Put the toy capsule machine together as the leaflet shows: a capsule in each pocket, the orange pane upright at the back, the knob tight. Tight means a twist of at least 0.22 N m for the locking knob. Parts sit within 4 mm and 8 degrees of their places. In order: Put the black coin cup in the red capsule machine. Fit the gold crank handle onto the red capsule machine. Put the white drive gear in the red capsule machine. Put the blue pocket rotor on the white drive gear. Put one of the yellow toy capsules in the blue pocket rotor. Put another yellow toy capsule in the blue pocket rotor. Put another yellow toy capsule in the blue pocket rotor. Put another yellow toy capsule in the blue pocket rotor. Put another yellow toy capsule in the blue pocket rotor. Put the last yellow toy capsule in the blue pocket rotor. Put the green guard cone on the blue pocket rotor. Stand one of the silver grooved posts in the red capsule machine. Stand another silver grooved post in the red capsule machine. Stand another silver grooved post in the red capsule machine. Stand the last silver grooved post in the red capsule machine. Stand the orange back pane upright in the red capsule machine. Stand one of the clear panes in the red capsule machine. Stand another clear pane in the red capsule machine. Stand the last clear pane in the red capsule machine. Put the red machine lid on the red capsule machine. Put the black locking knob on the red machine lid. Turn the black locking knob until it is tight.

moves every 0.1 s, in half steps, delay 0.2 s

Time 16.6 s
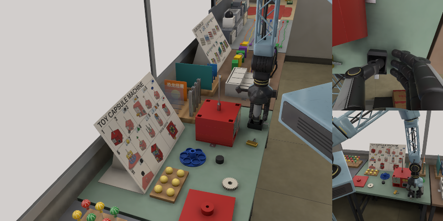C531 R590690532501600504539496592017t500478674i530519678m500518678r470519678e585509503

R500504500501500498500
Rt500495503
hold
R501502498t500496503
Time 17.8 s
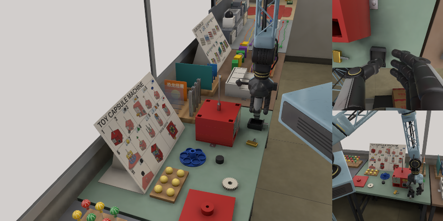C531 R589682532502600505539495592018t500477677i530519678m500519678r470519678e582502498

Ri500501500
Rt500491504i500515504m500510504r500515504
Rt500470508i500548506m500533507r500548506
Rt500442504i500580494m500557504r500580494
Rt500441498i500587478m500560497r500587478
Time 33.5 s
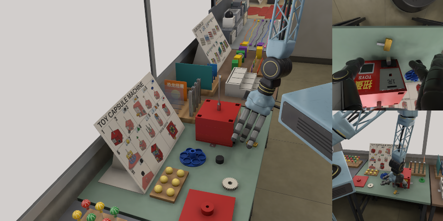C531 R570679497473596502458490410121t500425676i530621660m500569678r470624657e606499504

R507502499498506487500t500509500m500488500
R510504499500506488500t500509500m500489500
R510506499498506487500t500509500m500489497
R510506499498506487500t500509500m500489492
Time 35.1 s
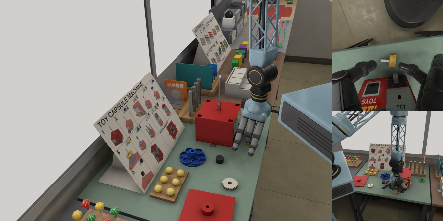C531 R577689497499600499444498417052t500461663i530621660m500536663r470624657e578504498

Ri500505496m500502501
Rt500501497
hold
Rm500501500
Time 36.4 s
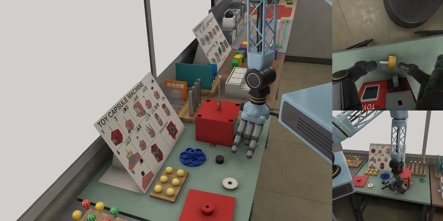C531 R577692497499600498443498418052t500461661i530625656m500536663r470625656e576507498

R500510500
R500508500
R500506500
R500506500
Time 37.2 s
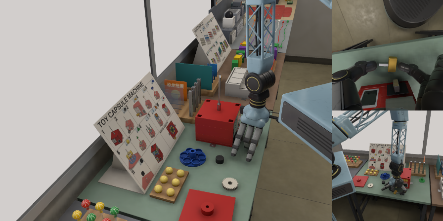C531 R577695497499600498443498418052t500461661i530625656m500536663r470625656e575511500

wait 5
Rt500503498m500497497
Rt500505497m500495497
hold
R500498500m500496499
Rm500495500
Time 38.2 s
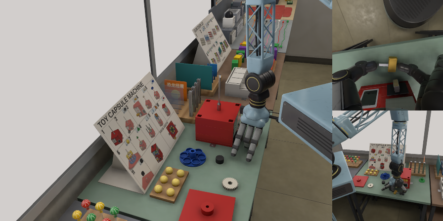C531 R577695497499600498443498418048t500463659i530625656m500534661r470625656e575511500

Rt500501500m500494499
Rt500502501m500495500
Rt500505499i500499501m500496498r500499501
Rt500512496i500495504m500487494r500494505
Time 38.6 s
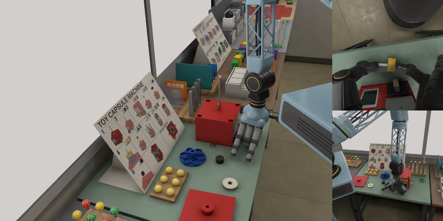C531 R577695496499600498443498418040t500466657i530625656m500529661r470625656e575511500

Rt500518493i500493506m500478488r500493506
Rt500519492i500493506m500474487r500493506
Rt500520491i500492506r500492506
Ri500492506r500492506
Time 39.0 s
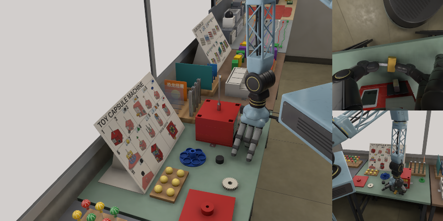C531 R577695497499600498443498418038t500467659i530621660m500528659r470621660e575511500

Ri500492506r500492506
Ri500492505r500492505
Ri500492505r500492505
R500498500t500520489i500492505r500492505
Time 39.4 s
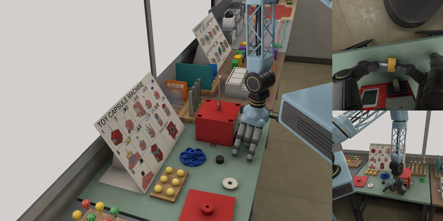C531 R577695497499600498443498418037t500468659i530612667m500528659r470612667e575510500

R500494500i500492505r500492505
R502490501502502501500i500492505m500475489r500492505
R504480505502500501500
R507460516500496500500
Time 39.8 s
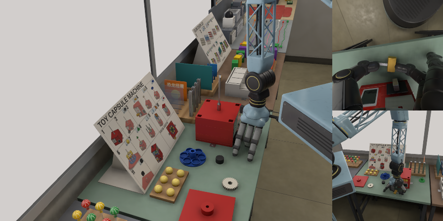C531 R576694496499600498443498418037t500468659i530606671m500528659r470605671e576510500

R517448535500492500500
R531452563500490500500
R543468586500490500500
R548482598500490500500
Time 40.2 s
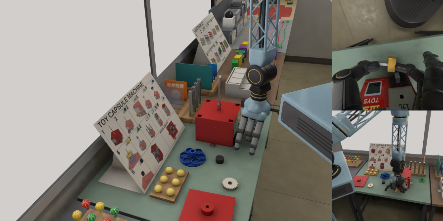C531 R578687500498600499445498416037t500468659i530601674m500528659r470600675e581503498

R550492599500490500500
R548498598500490500500
R548508598501490498500
R545522594503488499500
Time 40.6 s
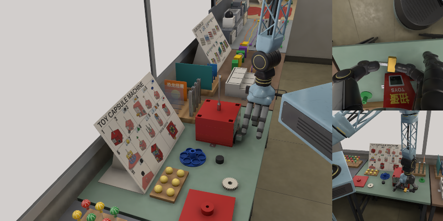C531 R587683518498600498452498412037t500468659i530600674m500528659r470600675e599500503

R537534576502490501500
R525542549502492501500
R512542523
R501536507e486530513
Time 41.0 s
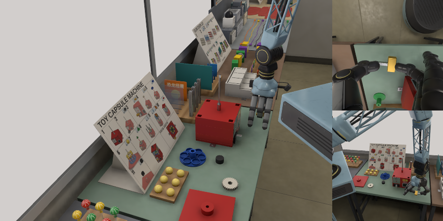C531 R596687537499600498459498409037t500468659i530600674m500528659r470600675e614507510

R497526501500500500500t500512494m500485495e482522508
R500512500t500501500m500498500e489510503
Rt500499500m500500501e493504501
Rm500501500
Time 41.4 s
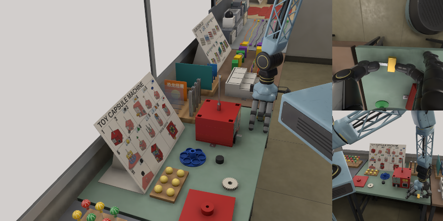C531 R597694540499600498461498408037t500468659i530601674m500528660r470600674e614514513

Rt500499499
Rt500498499m500502499
Rt500495500m500505500
Rt500494502i500511493m500507504r500511493
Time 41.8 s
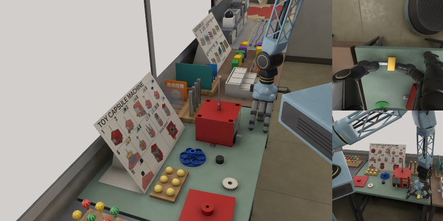C531 R597694540498600497461497408039t500467660i530601674m500529660r470601674e615515513

Ri500512492m500506503r500512493
Rt500498501i500521484r500521485
hold
Ri500511491r500510491
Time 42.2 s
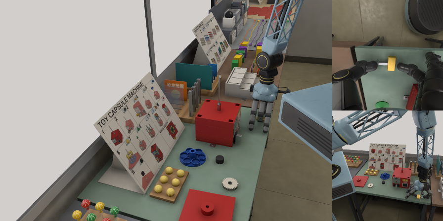C531 R597694540498600498461497408050t500462661i530608670m500535663r470608670e615515513

Rr500508493
Rr500506494
Rr500503497
R500486500t500502498m500499500r500504497
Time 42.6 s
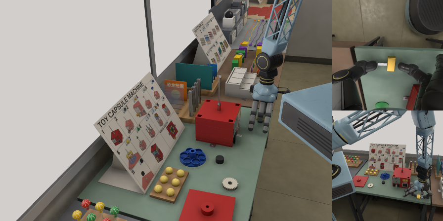C531 R597694540499600498461498408052t500461661i530624657m500536663r470619662e613515513

R500460500t500503499i500499502m500495499r500503497
R500430500t500501498i500501500m500499498r500506495
R500408500500506500500t500501500i500500501m500497499r500504496
R501396498498518499500t500505499i500495504m500493498r500501499
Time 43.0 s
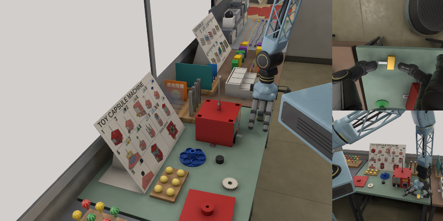C531 R597691540499600499461498408049t500463660i530624657m500535663r470620661e614512512

R501392498498536499500t500499500i500499500m500501499r500503497
R499400497498556499500t500502499i500501499m500498498r500503497
R499416497497574498500t500498499i500504497m500504499r500505496
R497440496496586500500m500502500
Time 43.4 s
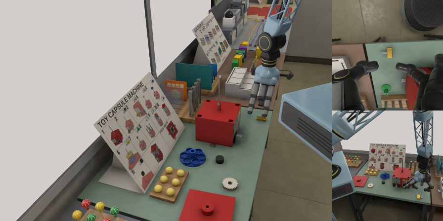C531 R597671540499600499449499414041t500466659i530621660m500530661r470620661e617495503

R497462496496592500500r500505496
R500488496496592500500r500502498
R498514495496592500500
R497544496496586500500r500501499
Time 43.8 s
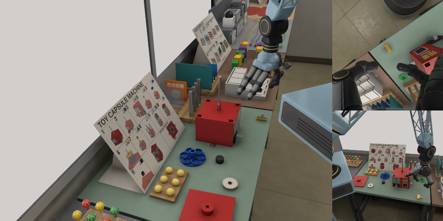C531 R597657539499600498410498456046t500464658i530625657m500533660r470624658e613484494

R497576496496574500500
R499600497497558501500
R497612496499540502500
R499602497500526500500
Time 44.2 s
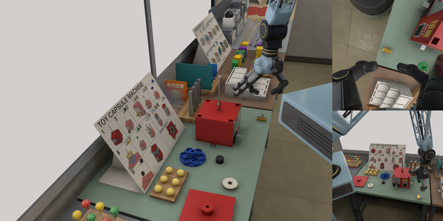C531 R596665538497600496401498516047t500464658i530625657m500534660r470623659e607490498

R499582497502516501500e490568538
R498554499502508501500e495546525
R499526497
R501508498
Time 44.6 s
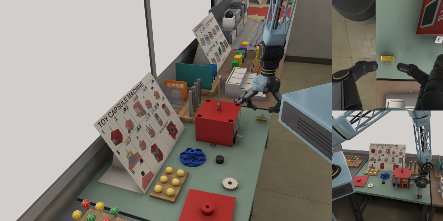C531 R596686538496600495408498538047t500464658i530625657m500534660r470623658e604506508

hold
hold
hold
hold
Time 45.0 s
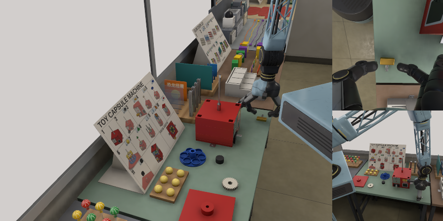C531 R596689537496600496408498539047t500464658i530625657m500534660r470623658e604509509

R500502500
R502506501
R502510501
R502510501500502500500
R500510500
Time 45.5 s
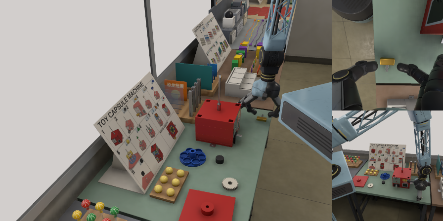C531 R596690538496600496408498539047t500464658i530625657m500534660r470623658e604510510

R502510501
R500510500
R500512500
R500510500
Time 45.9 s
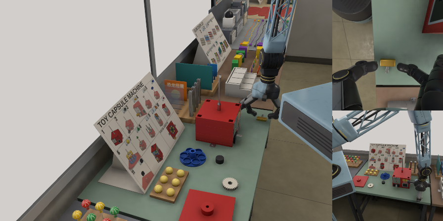C531 R596692538496600496408498540047t500464658i530625657m500534660r470623658e604512511

R500510500
R500508500
R500506500
R500506500
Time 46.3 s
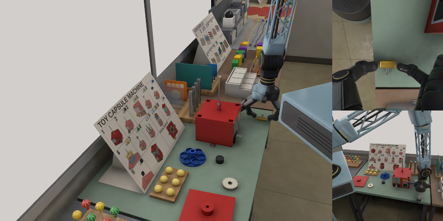C531 R596694538496600496408498540047t500464658i530625657m500534660r470623658e604514511

hold
R498506499
R498504499
R501506498
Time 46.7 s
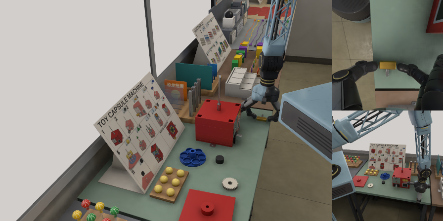C531 R596695538496600496408498540047t500464658i530625657m500534660r470623658e604515512

R501504498
R500504500
R500500500
hold
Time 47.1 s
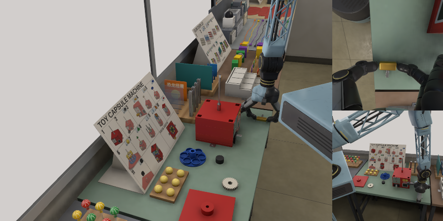C531 R596696538496600496408498540046t500464657i530625657m500534660r470623658e604516512

Rt500500501
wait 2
R500500500
Rt500501500m500497500
Rt500504500m500495500
Rm500495500
Rt500503500m500495500
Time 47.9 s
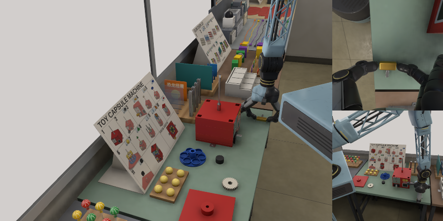C531 R596696538496600496408498540046t500464658i530625657m500533660r470623658e604515512

Rt500505498i500499501m500493497r500500499
Rt500511496i500495504m500483492r500497502
Rt500517493i500492507m500475487r500494505
Rt500517493i500492507m500475487r500493505
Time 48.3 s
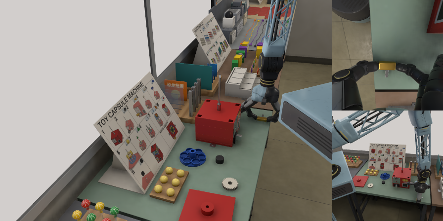C531 R596696538496600496408498540040t500467658i530625657m500529660r470622660e604515512

Rt500518493i500492506m500474488r500494505
Rt500517493i500492506r500494505
Ri500492505r500494504
Ri500492505r500494504
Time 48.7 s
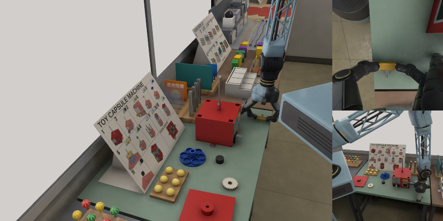C531 R596696538495600497408497540037t500468657i530614666m500529659r470614666e605515512

Ri500492505
R501502498i500492505
R503500499i500492505
R504496497
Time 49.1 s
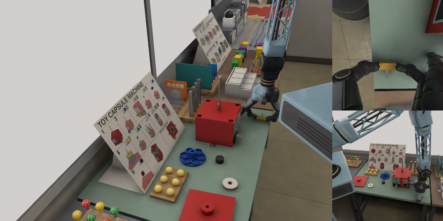C531 R596696538494600497408496540037t500468657i530608670m500529659r470611668e606515512

R504492497
R501480498
R500454500499498497500
R498424499499494497500
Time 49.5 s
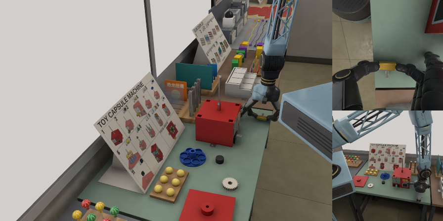C531 R596694538495600497408496540037t500468657i530602673m500529659r470606671e606514512

R500400496498490499500
R498390492498486499500
R498388487498482499500
R494392478500476500500
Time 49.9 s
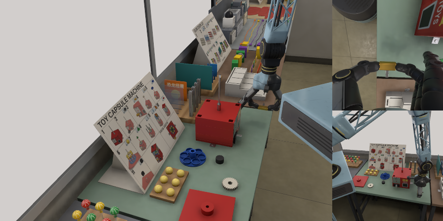C531 R596678537496600496406497535037t500468657i530601674m500529659r470604673e605502506

R492400466500468500500
R492420454498460499500e498430439
R488452445498454499500
R484484438498452499500
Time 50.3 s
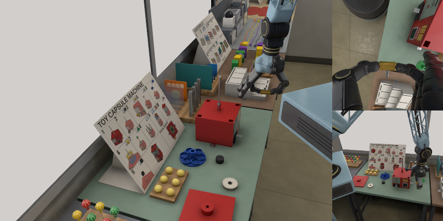C531 R595657531496600496401497516037t500468657i530601674m500529659r470604673e607483493

R483508436498452499500
R481518436500452500500
R475524438500452500500
R471524442500454500500
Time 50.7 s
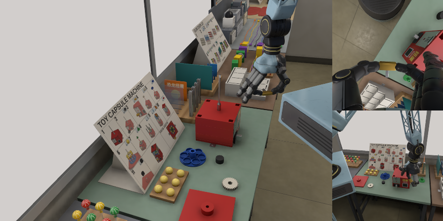C531 R592654519498600495402497483037t500468657i530601674m500529659r470604673e606476486

R466522446498454499500
R459520450500452500500
R452520455500452500500
R446522458500452500500
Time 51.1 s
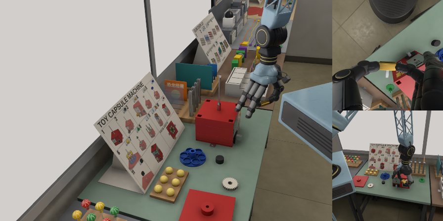C531 R586659507500600494413497451037t500468657i530601674m500529659r470604673e601478486

R444524461500452500500
R447530468500452500500
R453542474500452500500
R465554480499456502500
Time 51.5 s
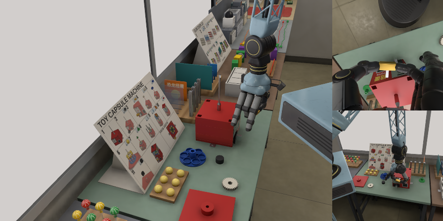C531 R576664499502600495435497424037t500468657i530601674m500529659r470604673e590481485

R479560488499466502500
R491552495500480500500
R497530498502490501500
hold
